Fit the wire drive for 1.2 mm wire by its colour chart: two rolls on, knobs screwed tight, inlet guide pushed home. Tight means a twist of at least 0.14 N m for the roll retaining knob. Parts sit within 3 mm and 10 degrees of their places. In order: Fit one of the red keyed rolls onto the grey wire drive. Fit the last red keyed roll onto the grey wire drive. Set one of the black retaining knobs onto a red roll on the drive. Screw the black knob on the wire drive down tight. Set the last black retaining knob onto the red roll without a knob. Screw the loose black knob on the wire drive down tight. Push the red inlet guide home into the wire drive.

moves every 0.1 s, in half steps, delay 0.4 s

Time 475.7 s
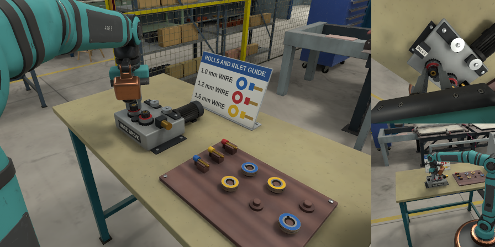C531 R458594432499600500599501512025

R500498497500358500500
R500498497500358500500
R499498498500358500500
R499498498502358499500
R499498498502358499500
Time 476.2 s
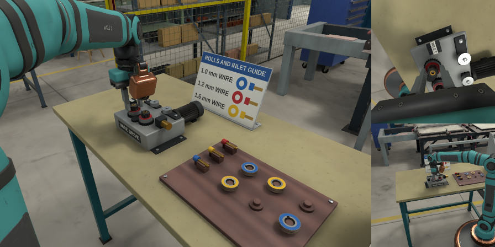C531 R458594432500600500574500567033

R500496497502358499500
R499496496500358500500
R500496497500358500500
R499498498500358500500
R499498498500358500500
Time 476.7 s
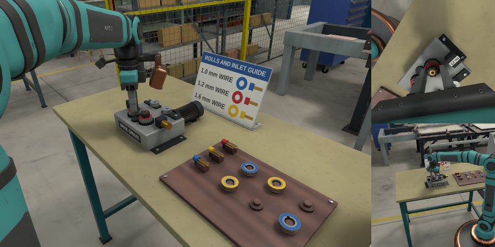C531 R458594432500600500479500598033

R499498498501358502500
R499498496501358502500
R500496497501358502500
R500496497500358500500
R499496498500358500500
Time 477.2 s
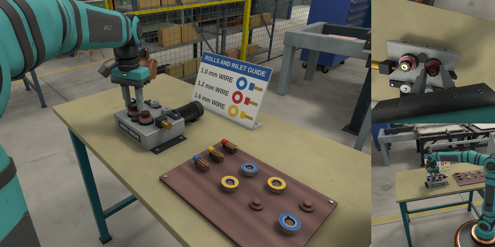C531 R458594432500600500402500521033

R499498498500358500500
R499498498500358500500
R500498497500358500500
R500498497500358500500
R500498497500358500500
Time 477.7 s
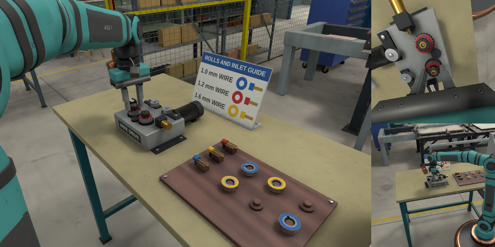C531 R458594432500600500425500434033

R499496498500358500500
R499496498500358500500
R498496497500358500500
R499498496500366500500
R500498497500404500500
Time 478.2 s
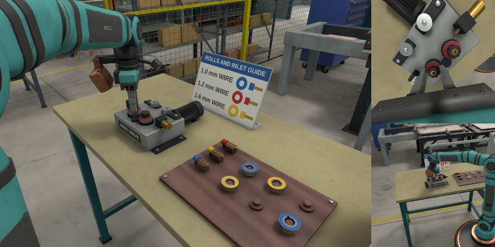C531 R458594432500600500529500404033

R500498497500448500500
hold
hold
hold
hold
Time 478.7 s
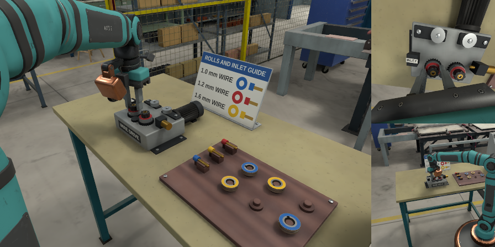C531 R458594432500600500592500461033

R499498498500546500467
R499498498500592500500
R500498497500628500500
R500498497500638500500
R499498498500638500500
